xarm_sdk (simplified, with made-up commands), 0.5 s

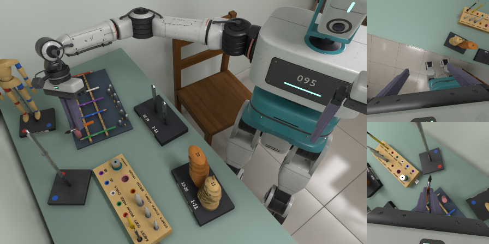R 470 -590 146, 24 26 -94, 16 -96 -23, 8. L 349 128 417, 0 0 -100, 0 -100 0, 128. Base. Camera 761 -12 884, -52 -31 -80, -51 86 0
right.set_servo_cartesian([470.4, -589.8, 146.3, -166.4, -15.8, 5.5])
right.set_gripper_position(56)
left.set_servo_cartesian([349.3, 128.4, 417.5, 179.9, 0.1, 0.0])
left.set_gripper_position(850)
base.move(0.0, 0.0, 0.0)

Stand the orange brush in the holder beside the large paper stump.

right.set_servo_cartesian([498.2, -527.8, 156.9, -160.9, -34.2, 14.3])
right.set_gripper_position(0)
